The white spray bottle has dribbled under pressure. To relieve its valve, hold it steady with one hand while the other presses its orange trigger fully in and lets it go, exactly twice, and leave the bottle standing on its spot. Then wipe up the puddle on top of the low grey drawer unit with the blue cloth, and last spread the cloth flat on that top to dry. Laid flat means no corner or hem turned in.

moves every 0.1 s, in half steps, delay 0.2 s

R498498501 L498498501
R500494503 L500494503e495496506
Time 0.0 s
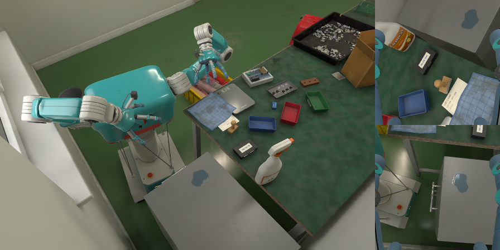C551 R447665389547581536507537407126t500427623i572500623m500572623r428500623e358646394 L516682467514566426402496478126t500573623i573500623m500427623r427500623e536701544

R498484504e499504481 L500484503e486486518
R499472506e498504470 L498474504e480472524
R497460502499500498500e500492473 L497464502499500498500e480460527
R498450504e503482480 L498454504e480452524
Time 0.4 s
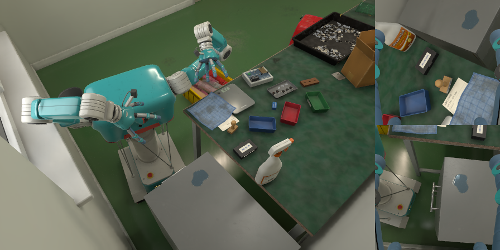C551 R447662390547581536507537407126t500427623i572500623m500572623r428500623e358646391 L516679467514566426402496478126t500573623i573500623m500427623r427500623e534698547

R498446504e510480486 L498446504e484444519
R501450502e511478492 L500448500e488446514
R501456502e508476494 L500456500e489454513
R500458500e507474495 L500458503e490456514
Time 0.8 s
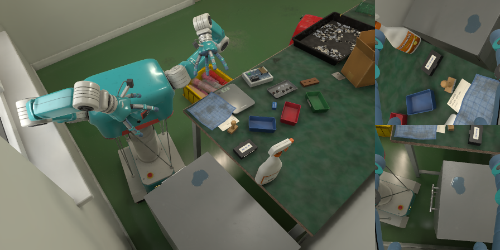C551 R447650390547581536507537407126t500427623i572500623m500572623r428500623e360641388 L515668468515565426402497478126t500573623i573500623m500427623r427500623e531686551

R498456501e507472495 L500458503e490456514
R500456503e505472497 L500456500e490454514
R501460502e505472497 L500460500e490456514
R500460500e506470498 L500460500e489456513
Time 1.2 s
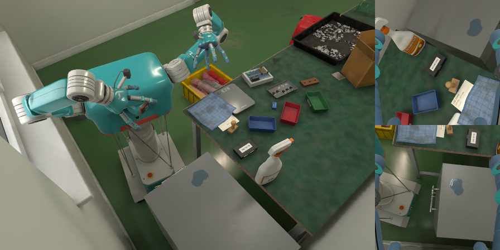C551 R447641390547581536507537407126t500427623i572500623m500572623r428500623e362635387 L516659468515565426402497478126t500573623i573500623m500427623r427500623e529675553

R500458500e506470498 L500458500e491454511
R500458500e506470498 L498456501e493454510
R500458500e506470498 L498458501e493454510
R500458500e506470498 L500458500e491454511
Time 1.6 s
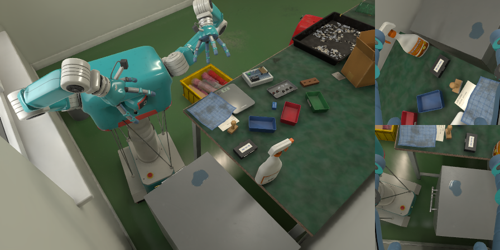C551 R447632390547581536507537407126t500427623i572500623m500572623r428500623e363629387 L516650468515565426402497478126t500573623i573500623m500427623r427500623e527665556

R500458500e506470498 L500458500e491454511
R500458500e506472498 L500458500e491454511
R500458500e508472497 L500458500e490452510
R500462500e507474495 L500462500501500502500e488454511
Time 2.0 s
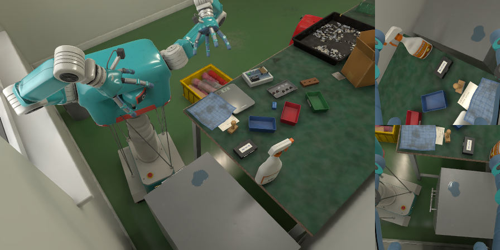C551 R447623390547581536507537407126t500427623i572500623m500572623r428500623e365622386 L516641467515565426402497478126t500573623i573500623m500427623r427500623e525654558

R500470500e504478492 L500468500e486458515
R500480500e503488490 L500478500e486468515
R500490500e504500492 Le488484511
hold
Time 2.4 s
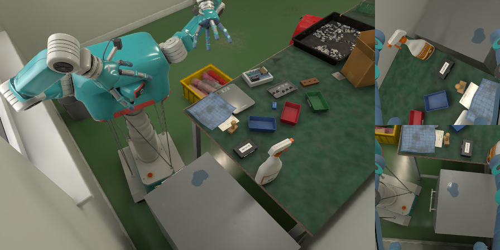C551 R447617389547581536507537407126t500427623i572500623m500572623r428500623e366617385 L516634467514566426402497478126t500573623i573500623m500427623r427500623e522645561

L500496500
hold
hold
Rt500503500i497500500m500497500r503500500 L504502492501496502500t500497500i496500500m500504500r504500500
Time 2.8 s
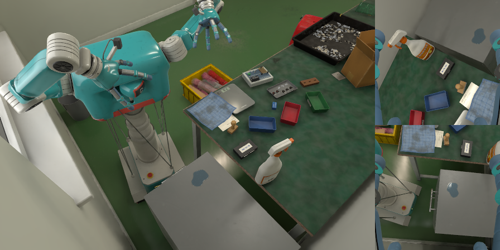C551 R447617389547581536507537407126t500427623i572500623m500572623r428500623e366618384 L516634467514566426402497478126t500573623i573500623m500427623r427500623e522644561

Rt500512500i489500500m500489500r511500500 L511508477503494500500t500488500i488500500m500512500r512500500
Ri488500500m500488500r512500500 L520516459506488501500t500488500i488500500m500512500r512500500
Rt500510499i490500499m500490499r510500499 L529524445508482504500t500490500i489500500m500511500r511500500
Rt500507499i490500499m500490499r510500499 L536532430511478505500t500493500i490500500m500510500r510500500
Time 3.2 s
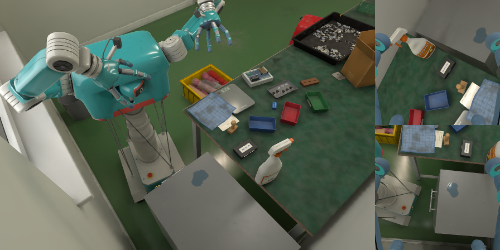C551 R447617389547581535507537407112t500437624i563500624m500563624r437500624e366618385 L519637462518568428404496473112t500563623i562500624m500438624r438500624e524641557

Rt500506500i489500500m500489500r511500500 L541536419511476505500t500495500i496500500m500504500r504500500
Rt500505500i488500500m500488500r512500500 L543536413511474505500t500495500i496500500m500504500r504500500
Rt500505500i488500500m500488500r512500500 L544536414511472502500t500502500i494500500m500506500r506500500
Rt500507500i495500500m500495500r505500500 L543538415511472502500t500491500i477500498m500523498r523500498
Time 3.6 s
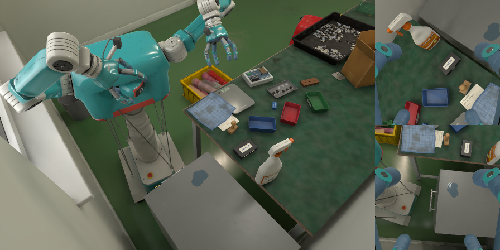C551 R447617389547581535507537407089t500446623i549500623m500549623r451500623e366618385 L529646442528575441412496453095t500554624i554500623m500446623r446500623e538636537

Rt500508500i495500500m500495500r505500500 L543536415511474505500t500498500i499500500m500501500r501500500e548534368
Rt500509500i496500500m500496500r504500500 L542536414511474505500i505500500m500495500r495500500e529528379
Rt500500501i495500500m500495500r505500500 L542536414511474502500
Rt500511499i479500496m500479496r521500496 L544538414511474502500
